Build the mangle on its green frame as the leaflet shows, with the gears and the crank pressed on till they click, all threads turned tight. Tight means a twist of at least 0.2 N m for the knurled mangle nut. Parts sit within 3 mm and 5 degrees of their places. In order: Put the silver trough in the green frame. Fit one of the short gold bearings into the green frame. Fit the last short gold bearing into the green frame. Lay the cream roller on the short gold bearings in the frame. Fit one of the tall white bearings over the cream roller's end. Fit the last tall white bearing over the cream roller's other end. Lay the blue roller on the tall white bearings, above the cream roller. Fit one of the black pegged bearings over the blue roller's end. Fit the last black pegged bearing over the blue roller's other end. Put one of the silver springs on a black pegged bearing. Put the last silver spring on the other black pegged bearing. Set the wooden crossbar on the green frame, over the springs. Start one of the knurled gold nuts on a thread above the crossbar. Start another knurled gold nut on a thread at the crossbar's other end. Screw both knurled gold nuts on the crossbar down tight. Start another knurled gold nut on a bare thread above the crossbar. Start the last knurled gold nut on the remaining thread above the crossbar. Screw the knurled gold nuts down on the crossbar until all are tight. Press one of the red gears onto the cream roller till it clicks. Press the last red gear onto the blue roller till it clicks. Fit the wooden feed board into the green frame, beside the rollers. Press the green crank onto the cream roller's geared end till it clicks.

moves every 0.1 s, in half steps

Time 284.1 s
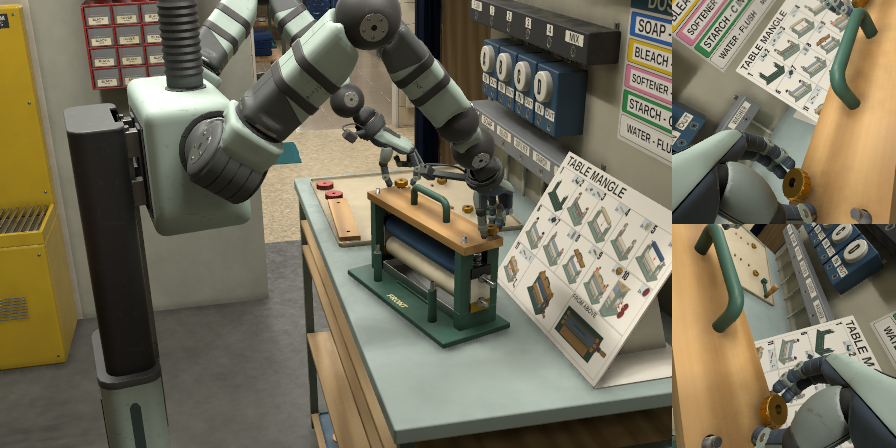C522 R564636579503600499552499585036t513515604i520564605m505564605r492534555e510536533 L529636646505600497400506502036t513485604i520437605m505436605r492466556e461536671

R499500498500466500500 L497500497499466498500
R498502501500466500500 L497500499498466501500
R498502501500466500500 L499500498500466500500
R498500501500466500500 L499502498500466500500
R497502499500464500500 L497502499500466500500
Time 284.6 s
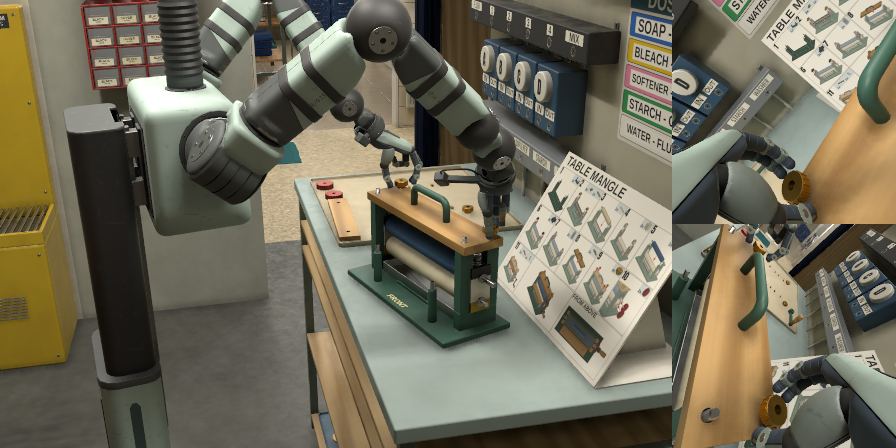C522 R564636579503600500523499597036t513515604i520564605m505564605r492534555e513540531 L529636646506600499405505470036t513485604i520437605m505436605r492466556e465533659

R497502499500464500500 L497500499500464500500
R497502499500466500500 L497500499500464500500
R498500501500466500500 L497502499499466498500
R498500501500466500500 L497502499499466498500
R498500501500466500500 L497502499500466500500
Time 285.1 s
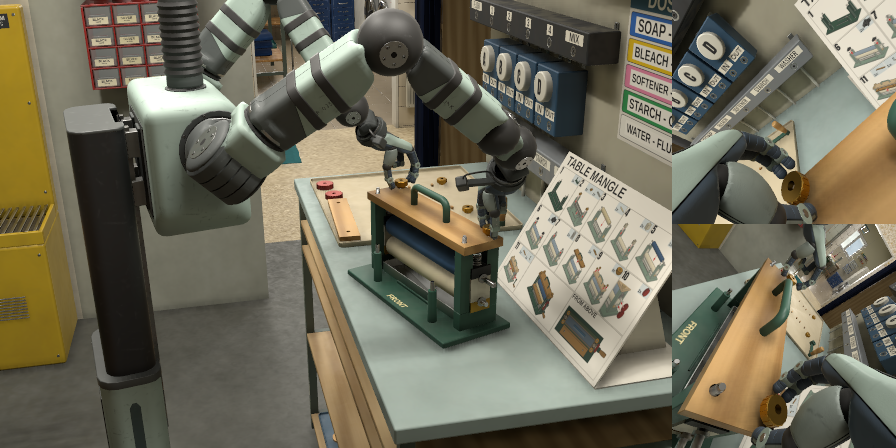C522 R564636579503600501490499600036t513515604i520564605m505564605r492534555e517545531 L529636646507600501419506441036t513485604i520437605m505436605r492466556e469533647

R498502501500464500500 L497502499498466501500
R500502500500464500500 L497502499498466501500
R498500501500466500500 L497502499500464500500
R498500501500466500500 L497502499500464500500
R498502501500466500500 L497502499500466500500
